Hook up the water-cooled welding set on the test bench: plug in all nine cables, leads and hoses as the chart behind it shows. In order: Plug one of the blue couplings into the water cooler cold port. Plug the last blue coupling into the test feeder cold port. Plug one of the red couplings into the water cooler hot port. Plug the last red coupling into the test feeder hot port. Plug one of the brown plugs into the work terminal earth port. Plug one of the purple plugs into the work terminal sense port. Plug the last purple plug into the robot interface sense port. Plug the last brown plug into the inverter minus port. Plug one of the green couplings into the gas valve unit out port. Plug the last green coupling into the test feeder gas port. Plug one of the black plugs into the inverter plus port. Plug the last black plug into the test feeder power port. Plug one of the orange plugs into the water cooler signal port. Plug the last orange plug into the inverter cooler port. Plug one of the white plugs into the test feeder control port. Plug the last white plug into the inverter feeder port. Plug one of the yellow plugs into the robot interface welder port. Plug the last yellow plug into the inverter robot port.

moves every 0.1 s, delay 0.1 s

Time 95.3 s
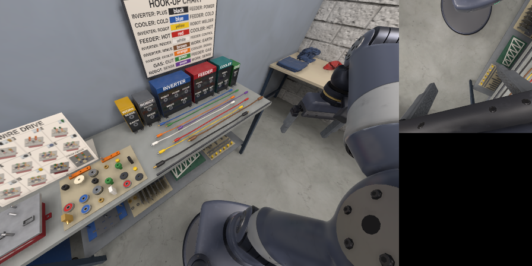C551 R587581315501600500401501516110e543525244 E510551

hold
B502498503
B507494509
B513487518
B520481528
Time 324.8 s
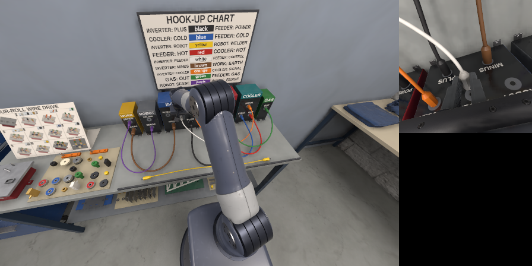C548 R476641407494593535402500482017e513549318 E492548

hold
hold
R502499498
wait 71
R500498503
R499498507
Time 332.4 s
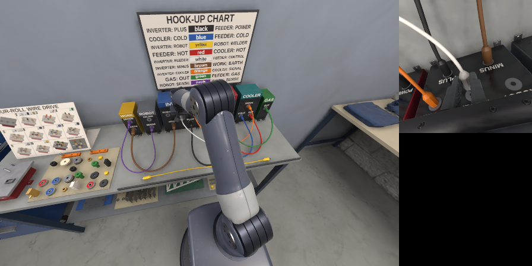C548 R476641407494593535402500482017e513549318 E492548

R499499508
R499499507
R499499507
R500499508
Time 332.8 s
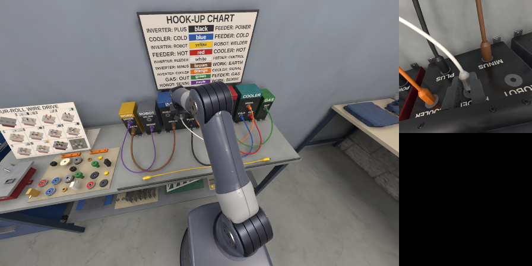C548 R475641410494593535402500482017e512551320 E492548

R499499510
R499499511
R499499512
R498499513
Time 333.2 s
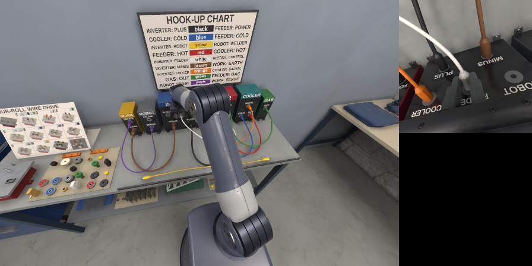C548 R475641413494594534402500482017e511554323 E492548

hold
hold
R500499504
R501499498
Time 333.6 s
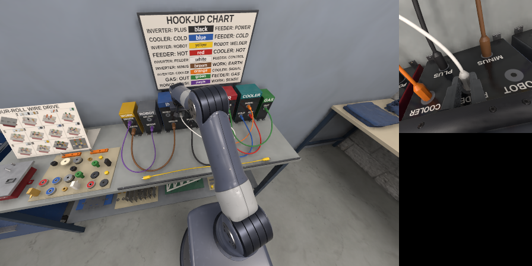C548 R475641414495594532402501482017e511555325 E492548

R501499497
hold
hold
hold
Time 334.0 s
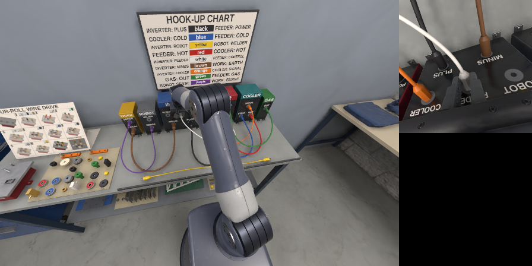C548 R475641413494593535402500482017e512553322 E492548

hold
R501499498500500500510
R501499498500500500509
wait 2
R502490491500500500503
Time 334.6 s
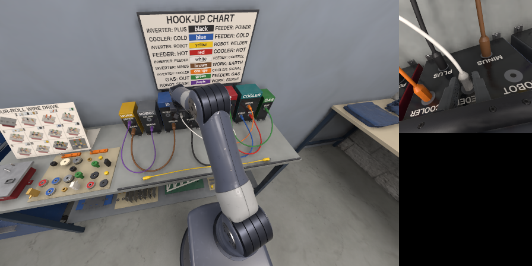C548 R475641413494593535402500482026e512553322 E492548

R501474476
R498471468500496501500
R494485469500489501500
R488500469500484501500
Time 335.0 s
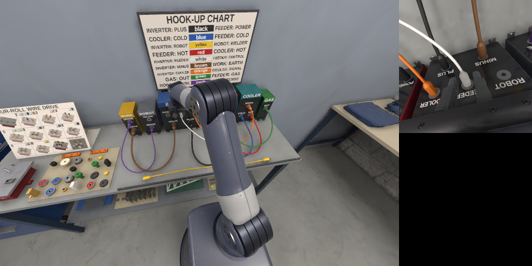C548 R475633405492593535402500480029e514546315 E492548

R481506462500482501500
R479508459501482501500
R481507463501482501500
R485506470500482501500
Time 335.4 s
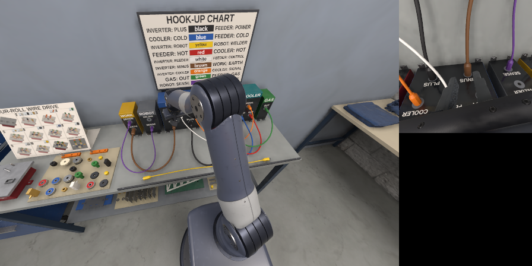C548 R467635389483593533411499455029e515540306 E492548

R488505474500482501500
R488505475500482501500
R487505472500482501500
R485506469500482501500
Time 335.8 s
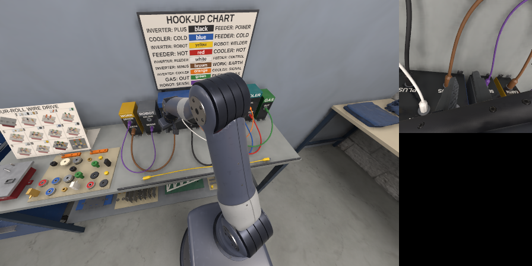C548 R461638377474592527426499433029e515538302 E492548

R484506466500481501500
R484506466500482501500
R484507466500482501500
R485507467500482501500
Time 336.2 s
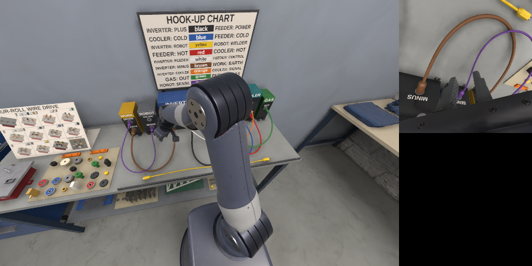C548 R454641363466592519448498415029e514536298 E492548

R486506469500481501500
R487506471501481501500
R489506475500482501500
R489508475500482501500
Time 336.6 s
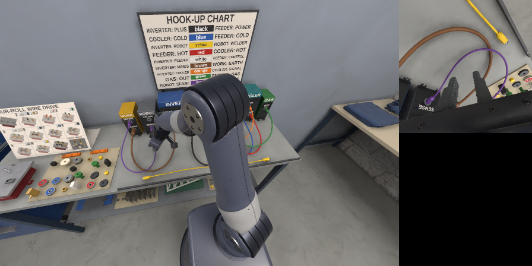C548 R447644350461592510473499404029e512536295 E492548

R488513472500481501500
R487520470500481501500
R487528470500482501500
R489532473501482501500
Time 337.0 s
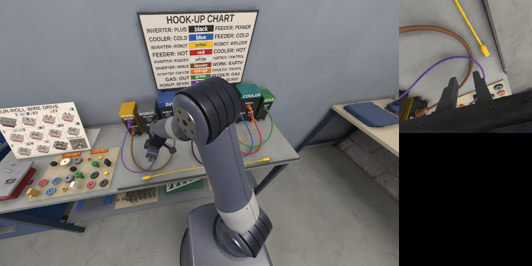C548 R441650338459591499501499400029e508538296 E492548

R492532478501482501500
R495524484500486501500
R499510494500493501500
hold
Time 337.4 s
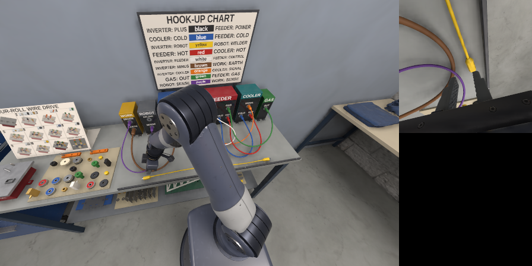C548 R437663328460591489526500404029e499544300 E492548

hold
hold
R496510493
R492520488
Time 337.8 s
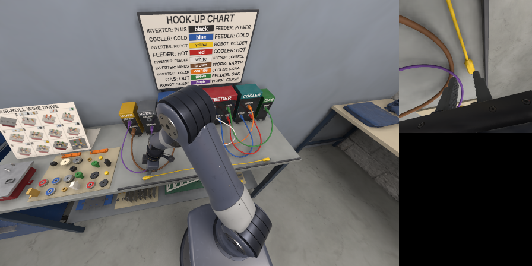C548 R437664328459591488528500404029e499544300 E492548

R493524490
R498521496
R500516499
R501510499
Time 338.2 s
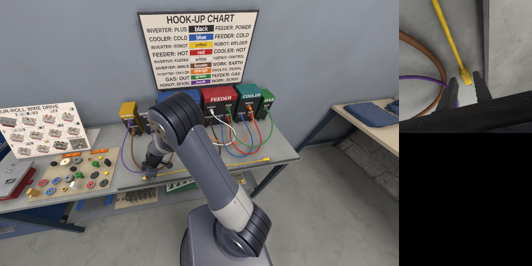C548 R434674325459591488528500404029e493549303 E492548

R501505499
hold
R501499500
R501499500500500500471
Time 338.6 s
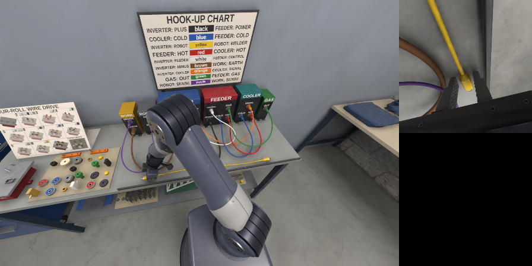C548 R434676324459591488528500404029e491551304 E492548

hold
hold
hold
hold
